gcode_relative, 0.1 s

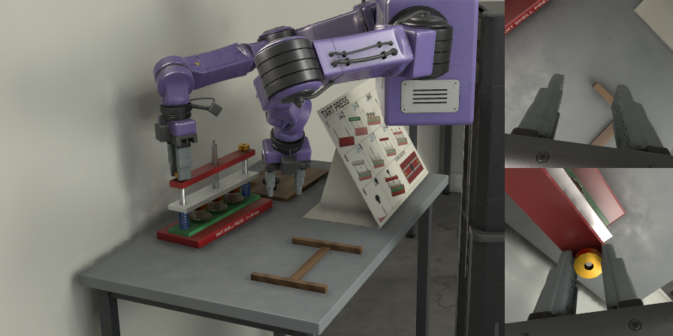R 558 15 163, -1 1 -100, -56 83 1, 28. L 332 40 134, 9 -41 -91, -98 -22 0, 50. Base. Camera 233 1738 723, 9 -95 -30, -100 -8 -4

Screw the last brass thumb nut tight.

T1 G91 G1 X0.0 Y-0.4 Z-0.2 A0.0 B0.0 C11.6 S40.0
